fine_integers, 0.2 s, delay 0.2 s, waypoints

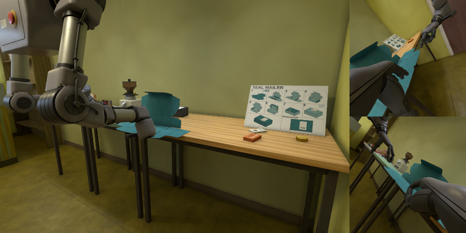R 333 -170 790, 39 32 -86, 67 54 50, 0, tips 33 78 95, 26 110 121, 5 40 64, -11 38 59, -27 36 54. L 358 149 836, 12 -17 -98, -54 81 -21, 96, tips 15 13 123, 26 -106 124, 5 -106 125, -16 -106 122, -40 -102 103. Base. Camera -335 -778 1110, 83 52 -21, 53 -85 -2
33342,-16959,78967,12210,25619,6937,0,3285,7807,9455,2644,10992,12113,500,4016,6406,-1125,3781,5871,-2680,3597,5448,35807,14872,83560,-8922,29286,-3093,9600,1501,1252,12290,2595,-10576,12432,500,-10647,12549,-1612,-10630,12151,-3971,-10194,10321,0,0,0

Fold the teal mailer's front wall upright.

33346,-16285,77211,12345,24970,7478,0,3356,7858,9528,2654,10933,12129,500,3977,6442,-1111,3789,5873,-2652,3561,5506,45688,11729,83114,-5158,30286,-1862,9600,1503,1120,12301,2590,-10428,12449,500,-10447,12549,-1607,-10476,12154,-3932,-9815,10480,3,-7,2
